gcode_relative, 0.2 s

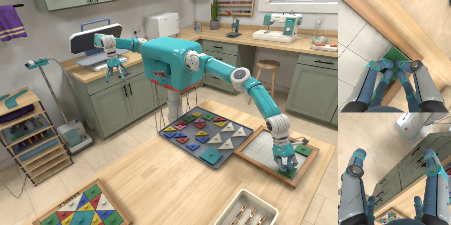R 417 -40 297, 0 0 -100, 0 100 0, 126, tips 0 -73 123, 72 0 123, 0 72 123, -72 0 123. L 209 919 43, 3 38 -93, 6 92 38, 11, tips 0 12 123, 12 0 123, 0 -13 123, -13 0 123. Base. Camera 922 1034 766, -53 -64 -56, -73 68 -10

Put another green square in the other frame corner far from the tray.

T2 G91 G1 X0.2 Y2.0 Z-1.7 A0.0 B0.0 C0.0 S0.0
